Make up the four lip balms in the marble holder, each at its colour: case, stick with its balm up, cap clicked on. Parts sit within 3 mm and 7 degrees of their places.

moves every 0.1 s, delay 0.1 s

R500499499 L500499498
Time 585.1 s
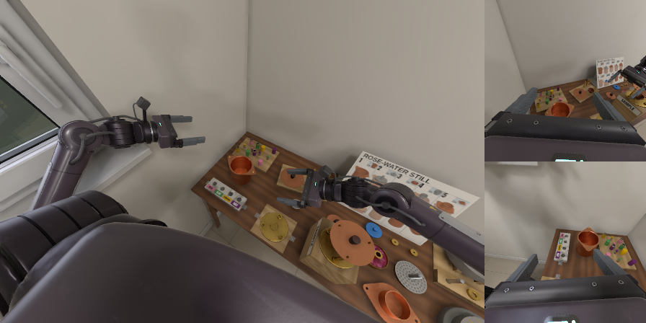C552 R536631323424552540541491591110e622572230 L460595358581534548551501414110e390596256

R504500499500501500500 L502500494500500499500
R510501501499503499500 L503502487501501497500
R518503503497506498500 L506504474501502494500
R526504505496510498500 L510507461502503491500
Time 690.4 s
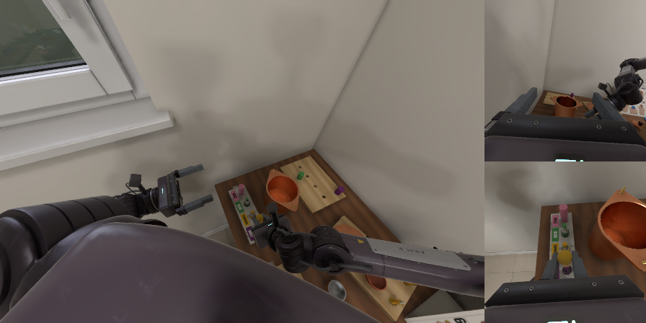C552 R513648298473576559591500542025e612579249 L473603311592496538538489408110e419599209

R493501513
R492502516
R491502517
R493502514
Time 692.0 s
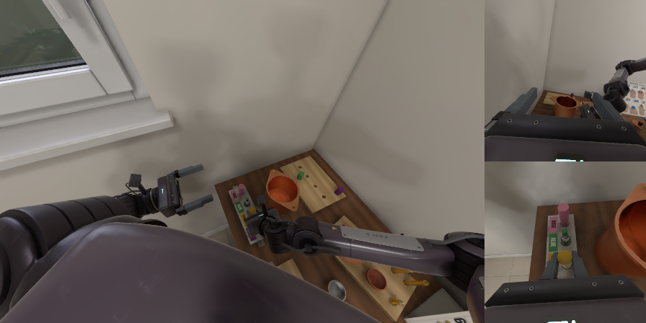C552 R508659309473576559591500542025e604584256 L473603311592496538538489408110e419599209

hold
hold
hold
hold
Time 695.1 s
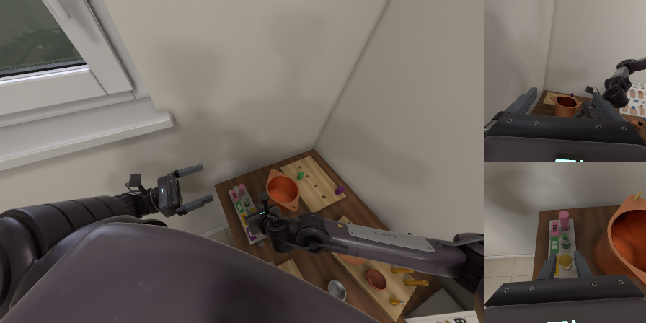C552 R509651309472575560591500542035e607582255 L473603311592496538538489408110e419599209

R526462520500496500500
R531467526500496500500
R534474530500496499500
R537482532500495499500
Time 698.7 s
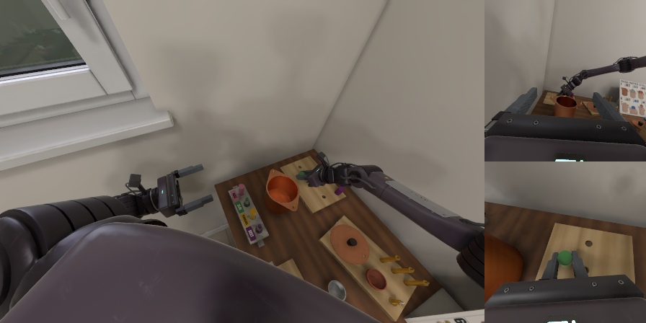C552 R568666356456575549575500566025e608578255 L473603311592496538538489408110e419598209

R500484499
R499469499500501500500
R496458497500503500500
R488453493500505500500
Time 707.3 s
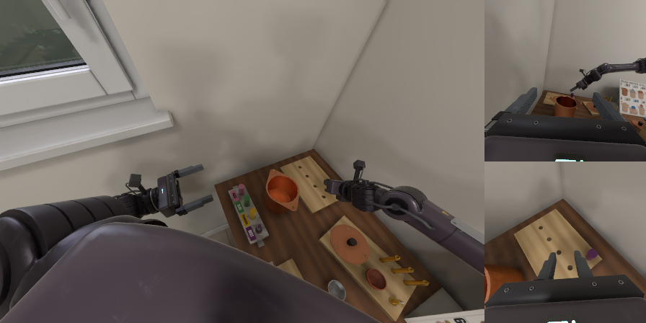C552 R593648334510577563599500484035e623573226 L473603311592496538538489408110e419598209

R532513502500504499500e500499501
R522509502
R513505501500501500500
R505502500
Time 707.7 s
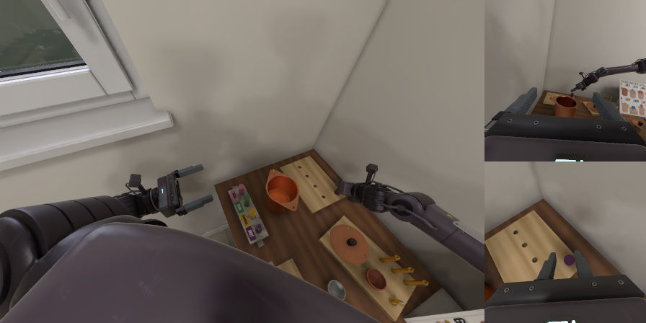C552 R607655336514576563598500478035e623573225 L473603311592496538538489408110e419598209

hold
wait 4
R499499499
hold
hold
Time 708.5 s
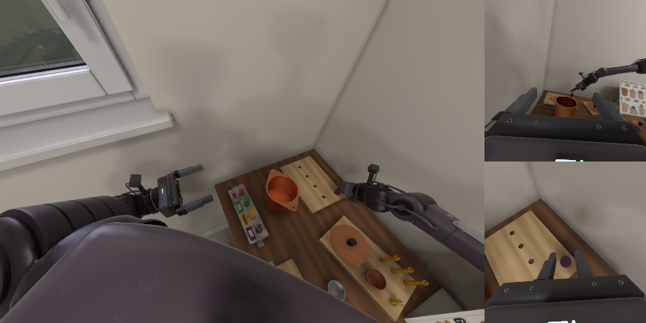C552 R609656336515576563597500478035e623573225 L473603311592496538538489408110e419598209

R499506499
R499514499
R499519499
R499520499
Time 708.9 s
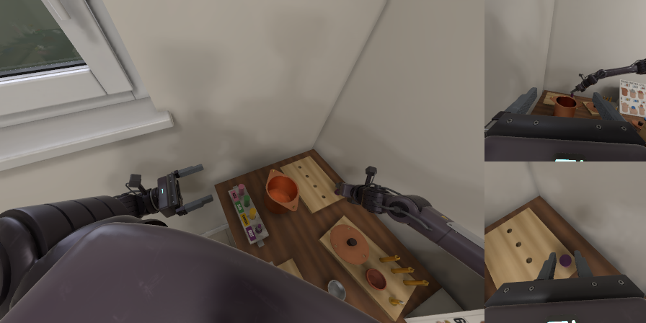C552 R609660336515576563597500478035e622575226 L473603311592496538538489408110e419598209

R499516499
R499511499500500500483
R499505500
R500502500
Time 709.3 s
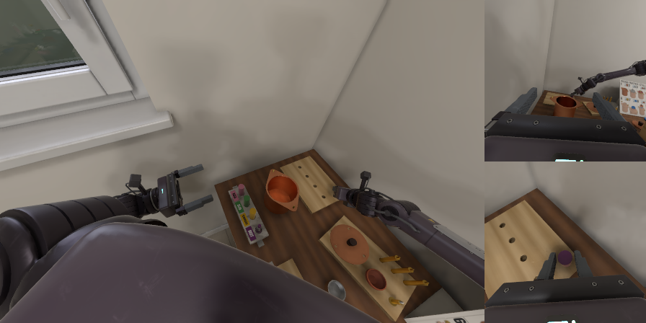C552 R609666336515577563597500478035e621578227 L473603311592496538538489408110e419598209

R500501499
hold
R499499499
hold
hold
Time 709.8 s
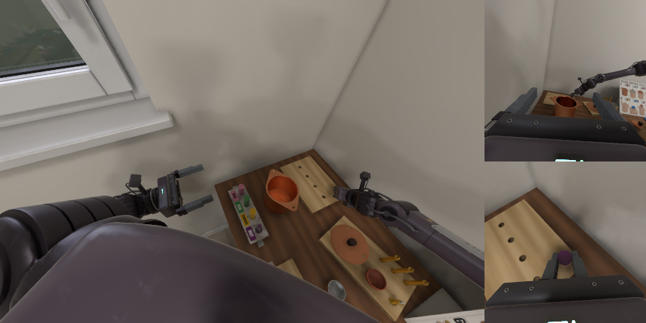C552 R609667336515576563597500478025e621578228 L473603311592496538538489408110e419598209

R500499499501500500490
hold
R499499499500500500500
hold
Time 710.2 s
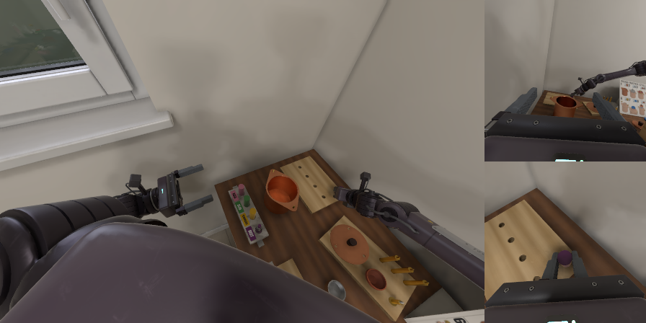C552 R609667336515576563597500478024e621578227 L473603311592496538538489408110e419598209

hold
R500492500
R500483499
R499472498500499500500
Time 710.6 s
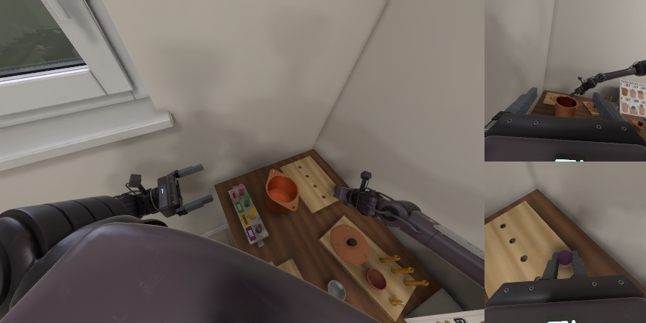C552 R609665336515576563597500478024e621578227 L473603311592496538538489408110e419598209

R495463497500498500500
R486462490500494500500
R476465482500490500500
R467472475500487500500
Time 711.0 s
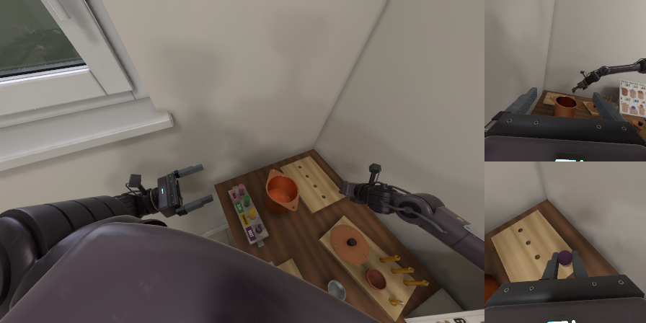C552 R605650333510576564599500484024e624572222 L473603311592496538538489408110e419598209

R462479471500486500500
R458487467500485500500
R457491466500485500500
R457496466500485500500
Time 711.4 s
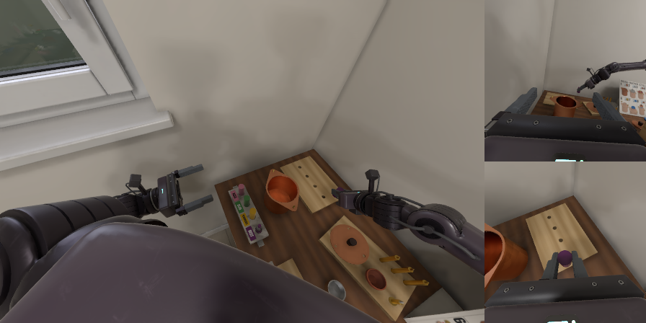C552 R588642320497576565600499506024e625567212 L473603311592496538538489408110e419598210

R457500466500484500500
R456503466500485501500
R455503468499485501500e500497494
R453503471500485500500
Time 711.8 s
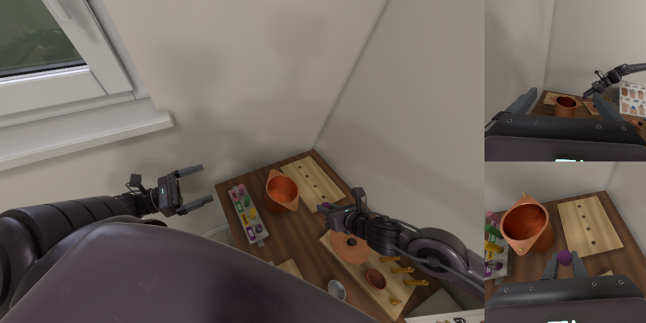C552 R569642305481576562596500529024e625565205 L473603311592496538538489408110e419599210

R452504473500486500500
R450505475500486500500
R449504478500486500500
R448506480500486500500
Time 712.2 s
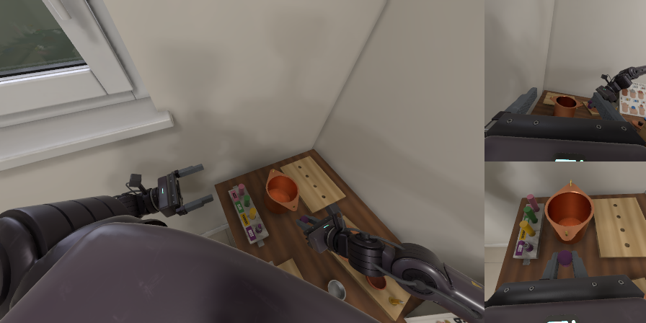C552 R547644294469576557587500549024e625567206 L473603311592496538538489408110e419599210

R450507483500486500500
R456506487500488500500
R464506491500491500500
R475504494500494500500
